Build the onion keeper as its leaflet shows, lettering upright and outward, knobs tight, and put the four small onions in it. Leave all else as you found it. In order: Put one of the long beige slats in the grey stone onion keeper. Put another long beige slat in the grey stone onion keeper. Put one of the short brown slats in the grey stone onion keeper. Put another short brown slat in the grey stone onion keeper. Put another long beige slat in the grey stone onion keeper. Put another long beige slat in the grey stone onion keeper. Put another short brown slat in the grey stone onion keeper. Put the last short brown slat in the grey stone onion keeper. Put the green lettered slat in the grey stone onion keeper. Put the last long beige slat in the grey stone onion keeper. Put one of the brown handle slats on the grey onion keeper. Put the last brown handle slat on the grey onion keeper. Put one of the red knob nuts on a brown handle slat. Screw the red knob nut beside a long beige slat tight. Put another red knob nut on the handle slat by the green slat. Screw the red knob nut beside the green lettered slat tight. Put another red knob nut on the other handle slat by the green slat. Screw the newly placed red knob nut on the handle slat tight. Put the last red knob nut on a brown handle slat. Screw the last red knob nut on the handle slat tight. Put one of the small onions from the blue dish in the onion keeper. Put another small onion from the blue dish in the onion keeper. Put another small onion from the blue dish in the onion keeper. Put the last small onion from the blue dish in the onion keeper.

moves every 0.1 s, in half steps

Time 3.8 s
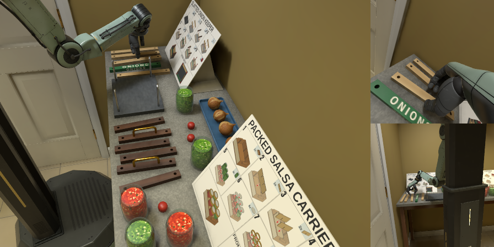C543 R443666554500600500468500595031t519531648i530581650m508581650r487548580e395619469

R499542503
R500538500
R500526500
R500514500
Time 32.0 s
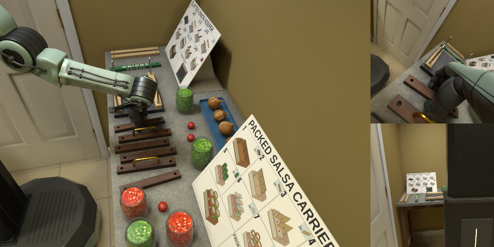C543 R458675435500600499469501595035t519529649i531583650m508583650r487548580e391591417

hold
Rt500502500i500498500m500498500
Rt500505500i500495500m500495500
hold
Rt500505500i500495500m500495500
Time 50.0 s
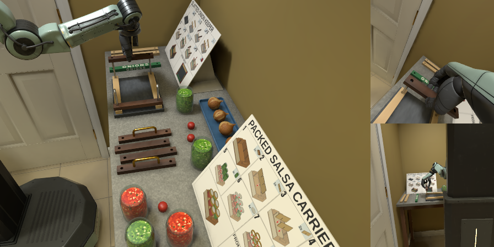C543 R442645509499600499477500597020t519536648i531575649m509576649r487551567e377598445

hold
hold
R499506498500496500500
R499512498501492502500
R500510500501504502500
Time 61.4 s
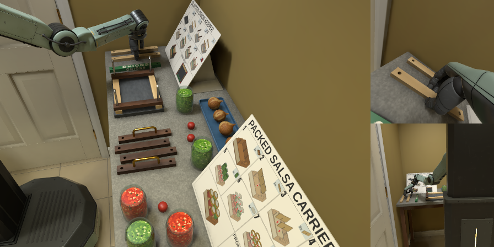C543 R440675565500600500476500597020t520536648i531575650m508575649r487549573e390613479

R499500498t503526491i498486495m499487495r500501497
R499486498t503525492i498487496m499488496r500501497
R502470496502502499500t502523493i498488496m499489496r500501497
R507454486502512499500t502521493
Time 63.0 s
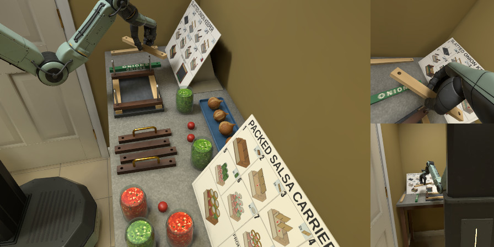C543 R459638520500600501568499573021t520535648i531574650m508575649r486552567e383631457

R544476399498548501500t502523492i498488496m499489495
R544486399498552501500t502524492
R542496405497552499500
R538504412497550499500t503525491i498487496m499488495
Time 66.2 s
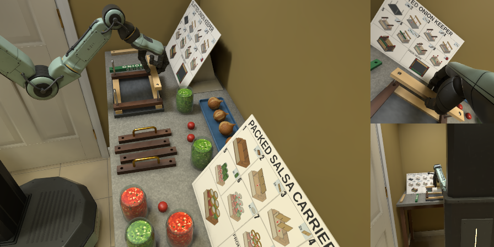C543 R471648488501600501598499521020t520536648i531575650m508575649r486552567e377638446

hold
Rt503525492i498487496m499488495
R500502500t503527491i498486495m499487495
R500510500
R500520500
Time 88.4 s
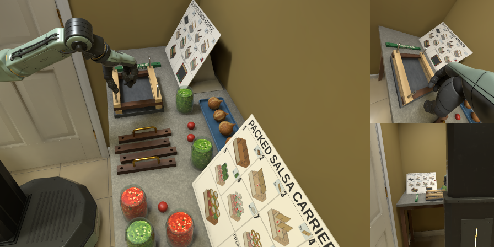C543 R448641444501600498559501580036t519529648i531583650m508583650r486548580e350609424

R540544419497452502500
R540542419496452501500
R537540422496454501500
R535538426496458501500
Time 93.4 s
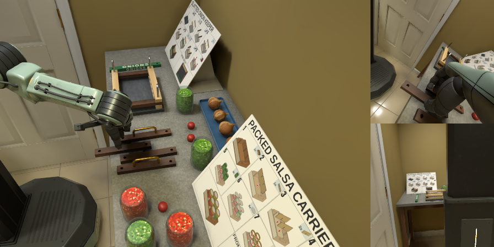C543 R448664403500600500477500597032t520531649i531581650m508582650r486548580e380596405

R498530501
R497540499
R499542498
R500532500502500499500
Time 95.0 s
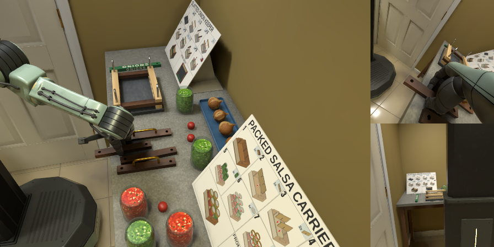C543 R448674403500600502477498597020t520537648i530576650m508577649r486548577e383594404

Rt504535485m499484493r500500497
Rt504534486m499485494r500500497
Rt504532487i497482494r500501497
Rt503531487i497483494m499486494r500501497
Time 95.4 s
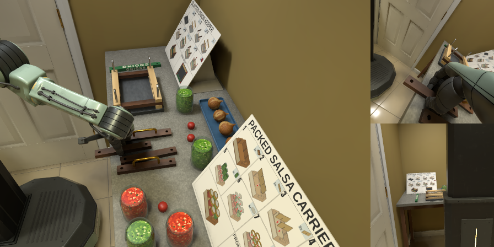C543 R448674403500600502477498597020t520538648i531576650m508577649r486549572e383594404

R500494500t503528489i498484495m499487495r500501497
R499478503498502501500t503527490i498485495m500488495r500501497
R503456512498510501500t503526490
R503436527498522501500r500501498
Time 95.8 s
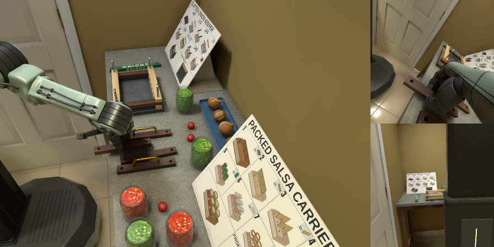C543 R448669404500600501480499598020t520538648i530576650m509577649r486550569e380596405

R502426539500532500500r500502499
R505424554500538500500t503527490
R508424567500538500500t503529489i498484495m499487495
R509424575500534500500
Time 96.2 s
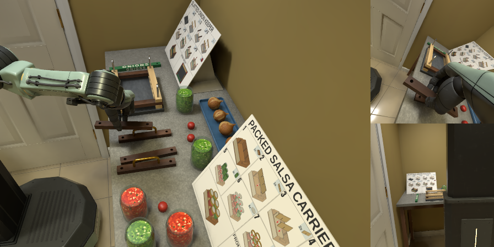C543 R449652416500600500507500600020t520538648i531576650m509577649r486552568e371602411

R508428581501524502500
R511436589t503528489
R511444593502496499500
R512458598502478499500
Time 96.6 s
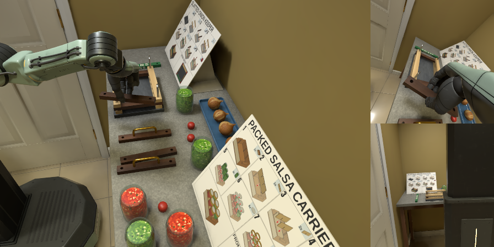C543 R451639432500600499517501599020t520538648i531576650m509577649r486552568e370603418

R513472599503462501500t503527490i498485495
R512490590501454502500
R509504575501454502500
R506510549502468499500
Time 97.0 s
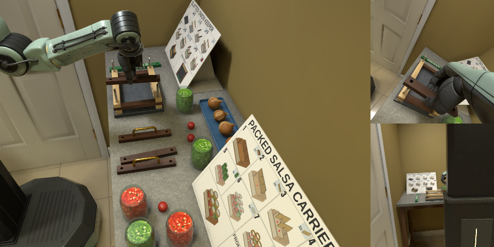C543 R454635455500600499484501599020t520538648i531576650m509577649r486552568e381598425

R503512522502484499500
hold
hold
hold
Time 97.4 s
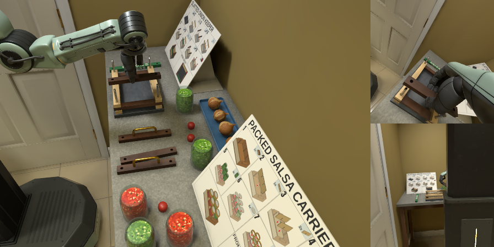C543 R454637457500600500477500597020t520538648i531576650m509577649r486552568e382597426

hold
R503512493502504499500
R504522485502508499500
R502522489
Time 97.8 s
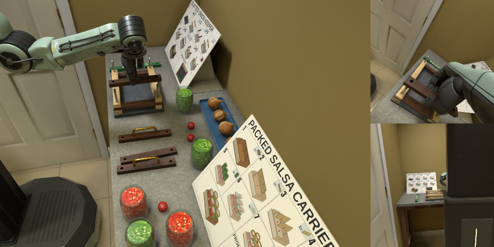C543 R455639457500600500479500598020t520538648i531576650m509577649r486552568e381598425

R502518496
R500516500
R498514501
R498510501
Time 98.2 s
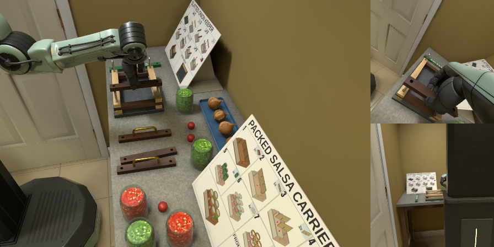C543 R455643455500600501480500598020t520538648i531576650m509577649r486552568e381598425

R500508500
hold
hold
R500500500t504526491
hold
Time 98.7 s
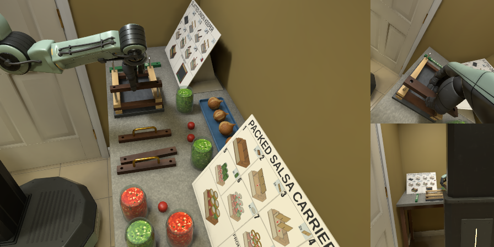C543 R455644456501600500480500598020t520537648i531576650m509577649r486552568e381598425

hold
R499506498500494500500
R497510499500492500500
R498508501500504500500
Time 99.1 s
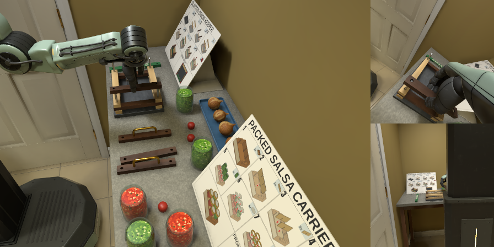C543 R455645455500600500478500597020t520537648i531576650m509577649r486552568e381598425

R500506500500516500500
R500506500500508500500
R500506500500496500500
R502504499500494500500t504526491i498486495m499488495
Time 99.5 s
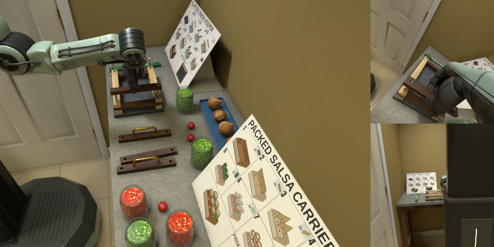C543 R455647456500600500481500598020t520537648i531576650m509577649r486552568e380598425

R502502499
hold
hold
R497510499
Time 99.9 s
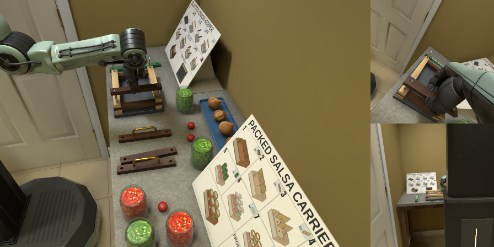C543 R455647455500600500480500598020t520537648i531575650m509577649r486552568e380598425

R500524500
R500536500
R500542500
R500534500
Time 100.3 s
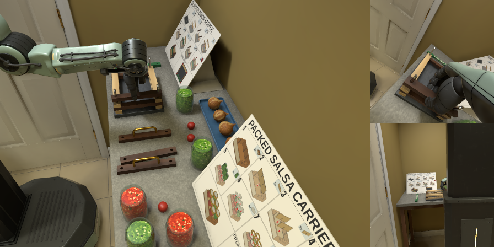C543 R455656455500600500480500598020t520537648i531575650m509577649r486552568e380598425

R500520500t503520494i498489497m499491497
R500508500t501507498i499496499m500497499
Rt500499500i500501500m500501500
hold
Ri500501500m500501500
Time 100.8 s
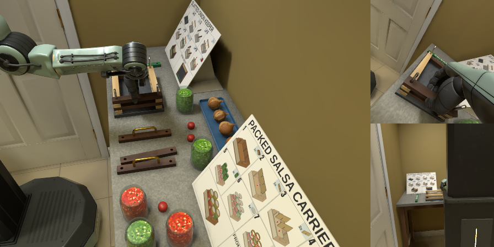C543 R455657455500600501480500598024t520535648i531577650m509578649r486552568e380598425

Rt500500499i500501500m500501500
Rt500498500i500503500m500503500
Rt500494500i500506500m500506500r500498503
Ri500505500m500505500r500497507
Rm500502500r500497508
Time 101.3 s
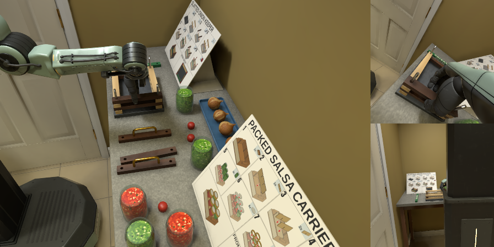C543 R455657455500600500480500598035t519530648i531583650m509584649r487550571e380598425

Rt500499500r500499507
Rr500500505
Rm499499501r500500503
hold
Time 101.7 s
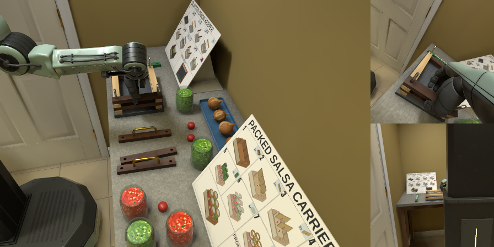C543 R455657455500600500480500598036t519529648i531583650m508583650r487549579e380598425

hold
R500484500
R500466500
R500448500
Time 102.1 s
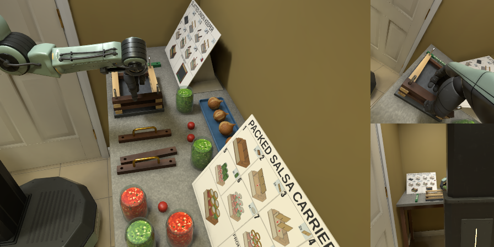C543 R455652455500600500480500598036t519529648i531583650m508583650r487549579e380599425

R500438500
R500444500
R500460500
R500480500
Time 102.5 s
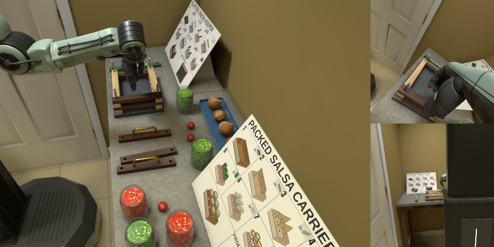C543 R455641455501600500480500598036t519529648i531583650m508583650r487549579e381598425

hold
hold
hold
B500500495
B500500487
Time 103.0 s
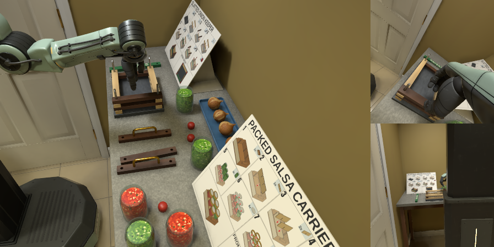C543 R455641455500600500480500598036t519529648i531583650m508583650r487549579e381598425

B500500478
B500500470
R501500497 B500500462
B500500454
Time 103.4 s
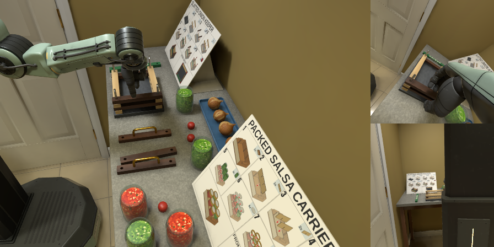C543 R457641442500600500490500599036t519529648i531583650m508583650r487549579e381598418

R499500498 B500500448
R499500498 B500500444
B500500440
B500500437
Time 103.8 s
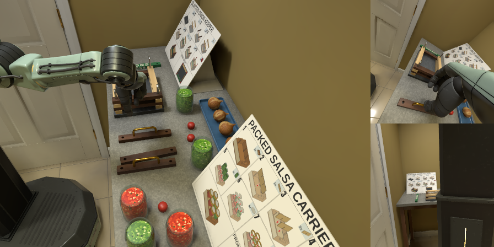C543 R459641416500600500507500600036t519529648i531583650m508583650r487549579e379598406

B500500436
B500500437
B500500438
B500500440
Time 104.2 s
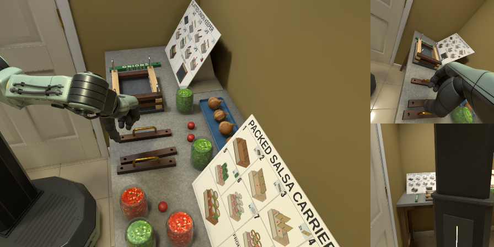C543 R455641387500600500526499596036t519529648i531583650m508583650r487549579e375598393

B500500444
B500500449
B500500455
B500500462
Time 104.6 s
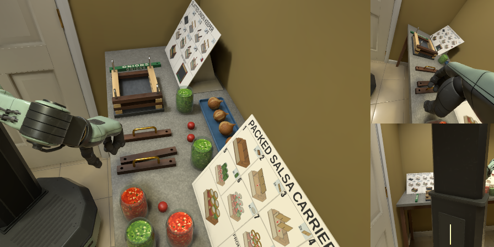C543 R447641365501600500542499591036t519529648i531583650m508583650r487549579e370598384

B500500471
B500500479
R501500502 B500500487
R502500503 B501500496
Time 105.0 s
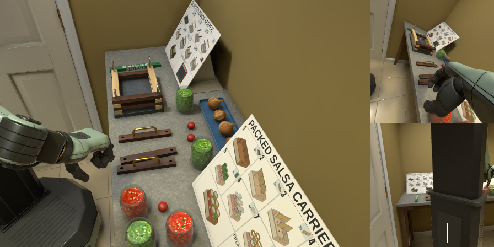C543 R443641356501600500548499588036t519529648i531583650m508583650r487549579e367598380

B507500502
B516500505
B526500508
B535500510
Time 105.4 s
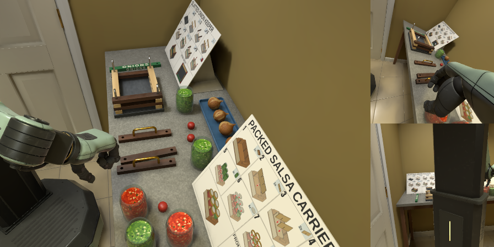C543 R449641354501600500547500588036t519529648i531583650m508583650r487549579e373598377

B543500512
B549501514
B553501516
B556501515
